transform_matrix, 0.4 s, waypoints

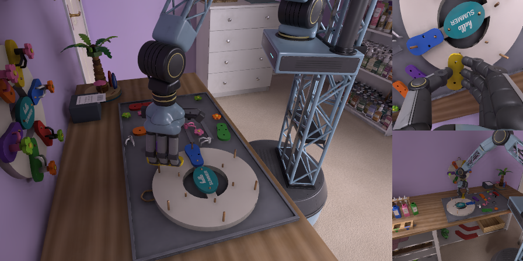R 527 593 101, 0 -1 -100, 13 99 -1, 17, tips 0 -23 176, 30 17 178, 0 17 178, -30 21 178. Camera 416 1153 579, 5 -82 -57, -100 -6 1
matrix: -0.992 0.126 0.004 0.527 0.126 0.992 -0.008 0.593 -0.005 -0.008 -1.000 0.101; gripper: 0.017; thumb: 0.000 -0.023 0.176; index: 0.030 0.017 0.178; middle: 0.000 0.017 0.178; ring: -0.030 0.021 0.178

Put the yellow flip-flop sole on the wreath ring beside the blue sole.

matrix: -0.991 0.136 0.006 0.524 0.136 0.991 -0.003 0.601 -0.006 -0.003 -1.000 0.099; gripper: 0.002; thumb: 0.000 -0.006 0.169; index: 0.030 0.009 0.175; middle: 0.000 0.009 0.175; ring: -0.030 0.011 0.175
